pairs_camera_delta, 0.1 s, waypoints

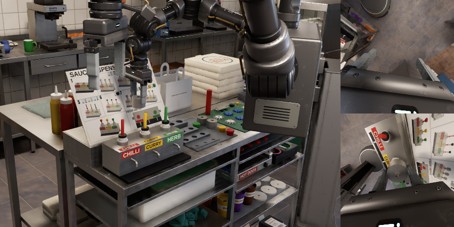R -121 -57 1554, -3 94 35, -62 -29 73, 51. L -131 -78 850, -3 94 34, -30 32 -90, 110. Base. Camera 746, 3 -94 -34

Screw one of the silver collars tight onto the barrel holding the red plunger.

R: position x=-30 y=+15 z=-50 rotation rx=-0.3 ry=-0.2 rz=+0.2 grip=-6 | L: position x=-1 y=+1 z=+0 rotation rx=+0.1 ry=+0.0 rz=+0.0 | base forward=+0 left=+0 turn_left=-0.1
